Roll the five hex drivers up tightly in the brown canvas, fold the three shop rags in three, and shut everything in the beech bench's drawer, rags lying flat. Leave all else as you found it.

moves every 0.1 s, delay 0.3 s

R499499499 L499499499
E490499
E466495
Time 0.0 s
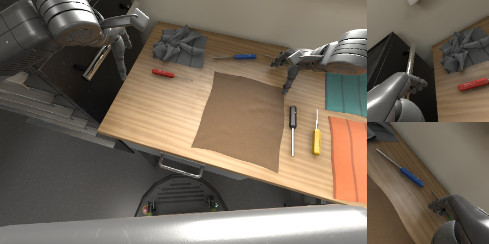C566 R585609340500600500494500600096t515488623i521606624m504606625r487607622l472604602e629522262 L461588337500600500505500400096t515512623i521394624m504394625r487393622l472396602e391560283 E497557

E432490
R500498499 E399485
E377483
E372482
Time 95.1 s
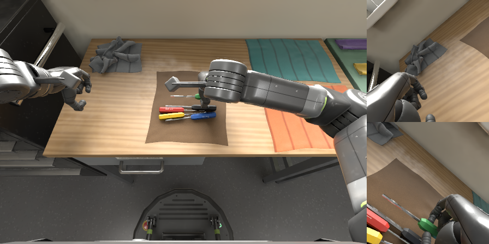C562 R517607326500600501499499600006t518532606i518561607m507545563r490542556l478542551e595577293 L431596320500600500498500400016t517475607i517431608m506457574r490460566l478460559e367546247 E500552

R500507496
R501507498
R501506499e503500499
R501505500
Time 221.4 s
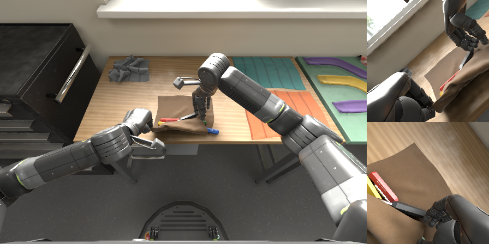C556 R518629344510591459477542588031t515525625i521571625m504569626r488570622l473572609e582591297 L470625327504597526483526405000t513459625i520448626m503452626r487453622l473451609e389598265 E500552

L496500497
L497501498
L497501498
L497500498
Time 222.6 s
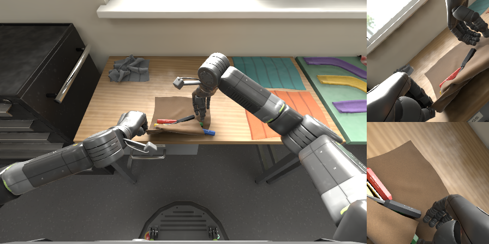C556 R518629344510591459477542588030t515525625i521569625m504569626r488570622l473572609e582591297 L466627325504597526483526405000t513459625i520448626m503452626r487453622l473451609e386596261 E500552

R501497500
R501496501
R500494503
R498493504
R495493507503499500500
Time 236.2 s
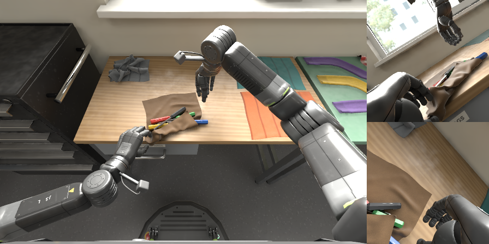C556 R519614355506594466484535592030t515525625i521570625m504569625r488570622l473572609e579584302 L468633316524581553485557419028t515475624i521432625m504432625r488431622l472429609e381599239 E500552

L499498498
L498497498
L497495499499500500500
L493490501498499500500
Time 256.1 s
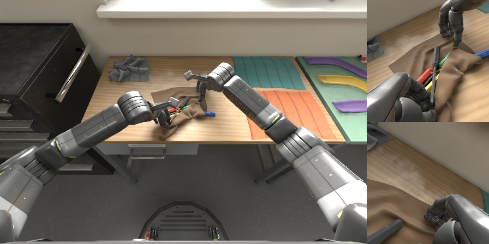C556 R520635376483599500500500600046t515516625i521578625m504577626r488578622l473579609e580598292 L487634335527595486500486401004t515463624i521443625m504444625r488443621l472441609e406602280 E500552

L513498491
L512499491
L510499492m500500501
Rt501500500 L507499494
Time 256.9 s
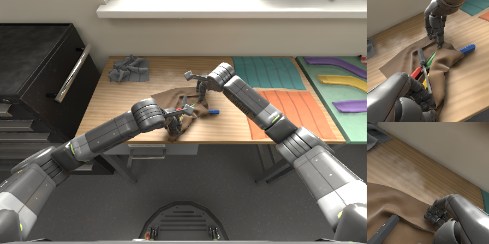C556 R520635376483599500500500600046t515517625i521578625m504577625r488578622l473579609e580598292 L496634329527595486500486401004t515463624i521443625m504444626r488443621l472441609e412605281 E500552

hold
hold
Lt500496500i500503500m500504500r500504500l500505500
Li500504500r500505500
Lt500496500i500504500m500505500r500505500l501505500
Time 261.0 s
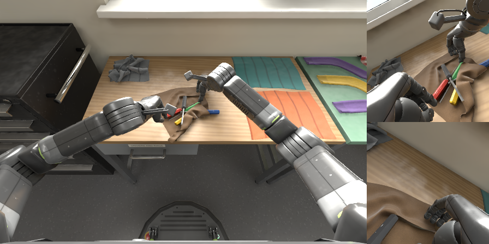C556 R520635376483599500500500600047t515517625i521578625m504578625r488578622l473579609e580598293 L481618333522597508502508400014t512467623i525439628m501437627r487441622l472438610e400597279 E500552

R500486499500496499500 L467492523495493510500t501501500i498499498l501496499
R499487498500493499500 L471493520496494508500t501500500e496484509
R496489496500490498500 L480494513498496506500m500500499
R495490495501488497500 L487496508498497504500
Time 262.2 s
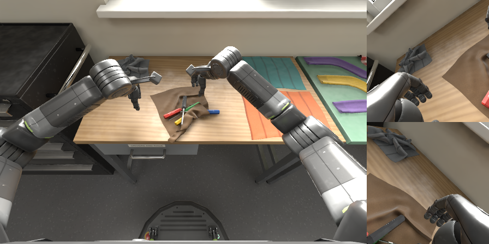C556 R516622373492600497465500594047t515517625i521578625m504578626r488578622l473579609e582591296 L459614347501600500517500401040t514481625i521426625m504425625r487425622l472423609e397587284 E500552

R494492494502487497500
R496493495501490498500
R498495497501493499500
R499497498501495499500
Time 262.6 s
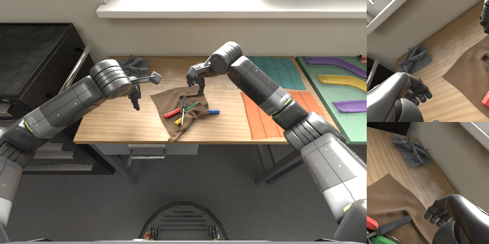C556 R513619371498600499444500583047t515517625i521578625m504578626r488578622l473579609e582588298 L459614347501600500517500401040t514481625i521426625m504425625r487425622l472423609e397587284 E500552

hold
hold
hold
Lt500503500i499495501m500504498r500501500
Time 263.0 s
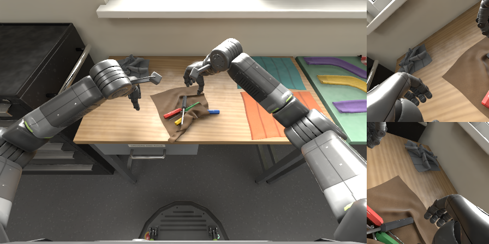C556 R512618370500600500436500577047t515517625i521578625m504578626r488578622l473579609e582587298 L459614347501600500517500401040t514481625i521426625m504425625r487425622l472423609e397587284 E500552

Lt500513501i498485502m500519487r501514494l501507499
Lt500523500i496476500m501526471r502530477l505526490
Lt501525499i496477498m502524457r502531458l506535473
Lt501519497i497485496m502512469r502517456l505528459
Lm501503482r500504471l502511466
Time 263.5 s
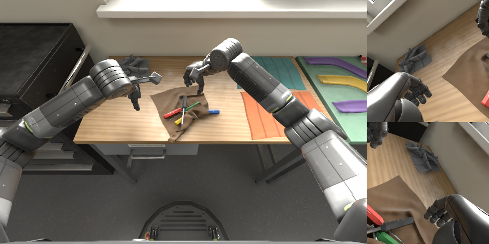C556 R512618370500600500436500577047t515517625i521578625m504578626r488578622l473579609e582588298 L459614347501600500517500401047t514489625i519414627m504440616r488435617l473429608e397587284 E500552

Lt500504499i499497499m500500493r501500488l500501481
Lr500499497l500499493
R500498499 Lr500500499l500499497
Rt500499500i500501500m500499500 Lr500500499
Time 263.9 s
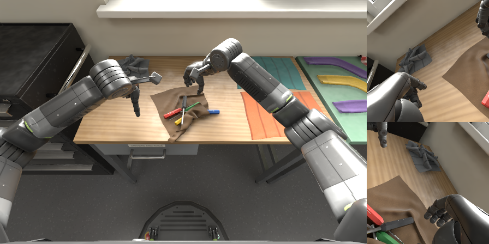C556 R512618370500600500436500577047t515517625i521578625m504578626r488578622l473579609e582588298 L459614347501600500517500401069t515512623i516398625m506457577r490460568l479462565e397587284 E500552

Rt500494501i499507502m500492497r500496499
Rt500484501i497517501m501477482r500481489l502486498 Ll501500499
Rt500477499i495522499m502469463r502464466l505467486
Rt500479497i495519496m502477460r502471455l506462464
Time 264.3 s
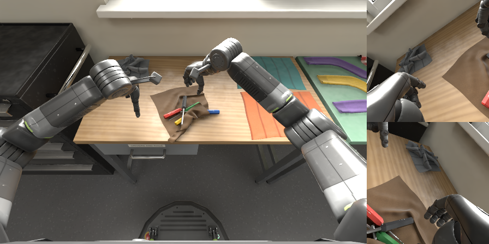C556 R512618370500600500436500577048t515515625i521580626m504575625r488577621l473579609e582587298 L459614347501600500517500401071t515512623i515395624m506457575r490460566l478461560e397587284 E500552

Rm501491471r502486461l504477459
Rm500498489l500495470
Rm500500494l500501486
Rt500499500r500500498
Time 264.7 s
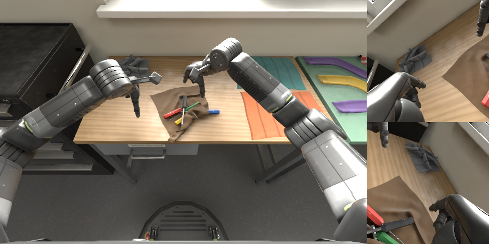C556 R512618370500600500436500577068t515490623i515602625m506544580r490540574l479538574e582587298 L459614347501600500517500401071t515512623i515395624m506457575r490460566l479461560e397587284 E500552

Rt500503501i500499500r500500498l501500498 Lt500499500i500501500
R500499499500499500500t500513502i500494501 Lt500494502i500506502
R499500498500498500500t500516500i500490500l500500499 Lt500489501i500511501
R498500497500495501500t500514496 Lt500486500i500515497
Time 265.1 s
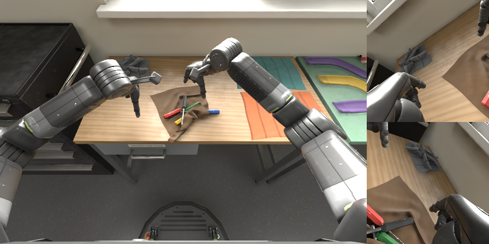C556 R512618370500600500436500577070t515488623i515601625m506544575r490540567l479539561e582587298 L459614347501600500517500401071t515512623i515395624m506457574r490460566l479461560e397587284 E500552

R497500497500492501500t500511489i500497497 Lt500489497i500511495
R497500497500489500500t501511484i500494490 Lt500491493i500510489
R495500496500487500500t501509487i501489482 Lt500489486i500511485
R494501496500486500500t501511493i501490485 Lt501490485i501511488
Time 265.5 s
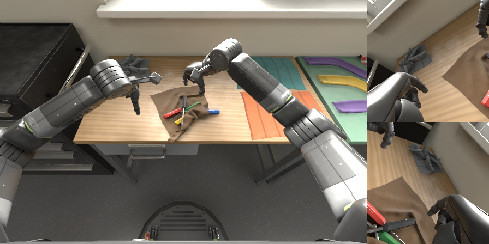C556 R511618369499600500431500572044t515508619i515589625m506544574r490540566l479539560e582588298 L459614347501600500517500401047t515497624i515412622m506457574r490460566l479461560e397587284 E500552

R494501496500486500500t500510498i501491492 Lt501489489i501510494
R495501496500486500500t500505499i501491498 Lt500492497i500502500
R495501496500487500500i501495500e496495503 Lt500492498i501505498m500500498r500500499l500500499
R495500496501487501500i500497500 Lt500499500i500503500m500499500r500500501l500501500
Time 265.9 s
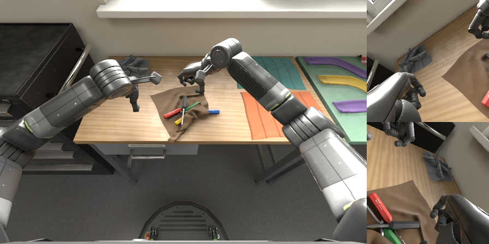C556 R509619368500600499419500559026t517520607i516577608m506544574r490540566l479539560e581587299 L459614347501600500517500401029t516485609i516425608m506457574r490460566l479461560e397587284 E500552

R495500496501486501500 Lt500499499m500500501r500500501l500500501
R495501495500486500500t500502500i500499500 Li500501501m500500501l500500501
R494501495500486500500t500501500i500497499 Li500502499l500499500
R495501496500486500500t500499500i500499500 Lt501493498i501509497m500500497r500500497l500500498
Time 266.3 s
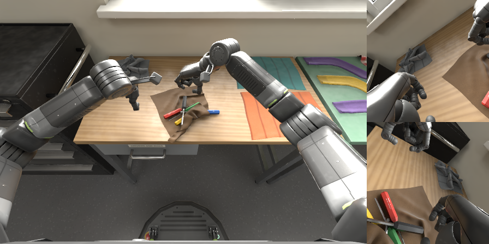C556 R506620367499600500408499539019t517523606i517570608m506544574r490540566l479539560e578585301 L459614347501600500517500401019t516478606i517430608m506456574r490460566l479461560e397587284 E500552

R495501496500487500500t501500500 Lt501498500i500500501m500500499r500500499l500500499
R495501496500488500500 Li500497501m500500501
R496501496500490500500t500501500 Lr500500501
R497502497500492500500
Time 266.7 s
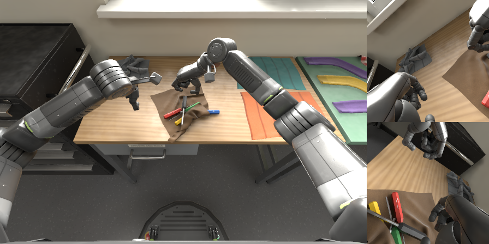C556 R504621365499600500402499522018t516524606i517568608m506544574r490540566l479539560e575585302 L459614347501600500517500401013t517474605i518435606m506456573r490460565l479461559e397587284 E500552

R499504498500495500500
R500505499
R501505499
R501504499
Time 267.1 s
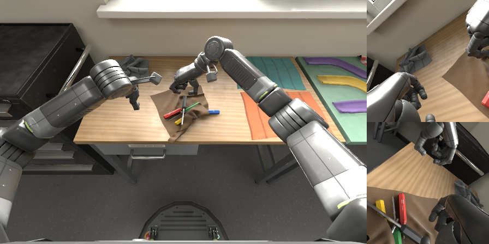C556 R502622364500600500400500508017t517525606i517569608m506544574r490540566l479539560e571584303 L459614347501600500517500401016t517475606i517431608m506456574r490460566l478461559e397587284 E500552

R501504499
R500505499
R500505499
R501504499
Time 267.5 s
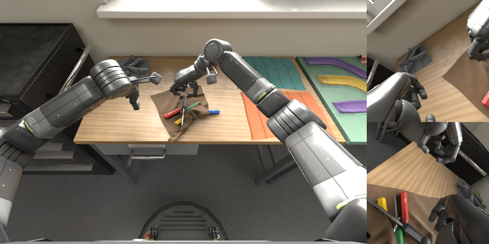C556 R502625364500600500400500508017t517525606i517569608m506544574r490540566l479539560e571585303 L459614347501600500517500401016t517475606i517431608m506456574r490460566l478461559e397587284 E500552

R501503499
R501502499
R500501499
hold
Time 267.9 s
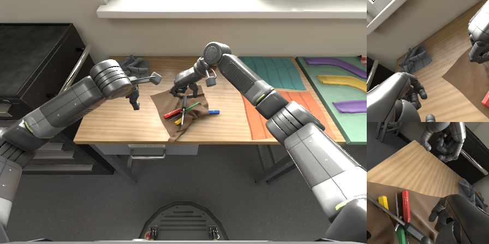C556 R502627364500600500400500508017t517525606i517569608m506544574r490540566l479539560e571585303 L459614347501600500517500401016t517475606i517431608m506456574r490460566l478461559e397587284 E500552

hold
R501499499
hold
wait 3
R502499499
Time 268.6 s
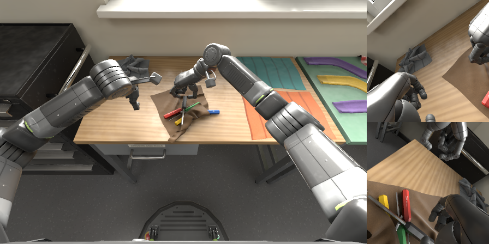C556 R502628364500600500400500508017t517525606i517569608m506544574r490540566l479539560e570586302 L459614347501600500517500401016t517475606i517431608m506456574r490460566l478461559e397587284 E500552

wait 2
R500498499
hold
R500499499
R501501500
R501504501
R500507502
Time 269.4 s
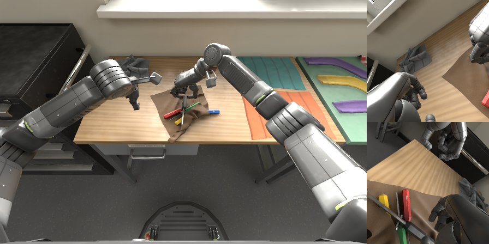C556 R503627364500600500400500508017t517525606i517569608m506544574r490540566l479539560e571586302 L459614347501600500517500401016t517475606i517431608m506456574r490460566l478461559e397587284 E500552

R500510502
R501510501
R501509501
R500508500
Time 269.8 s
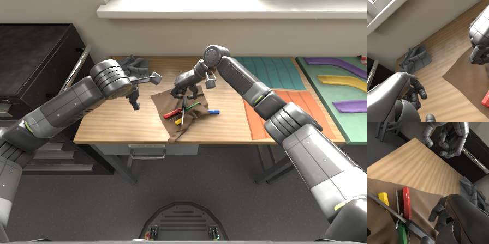C556 R502631365500600500400500508017t517525606i517569608m506544574r490540566l479539560e569586302 L459614347501600500517500401016t517475606i517431608m506456574r490460566l478461559e397587284 E500552

R500508499
R501508499
R501507499
R501505499
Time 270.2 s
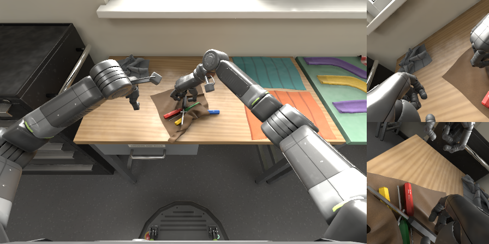C556 R502635366500600500400500508017t517525606i517569608m506544574r490540566l479539560e568588302 L459614347501600500517500401016t517475606i517431608m506456574r490460566l478461559e397587284 E500552

R501503499
hold
hold
hold
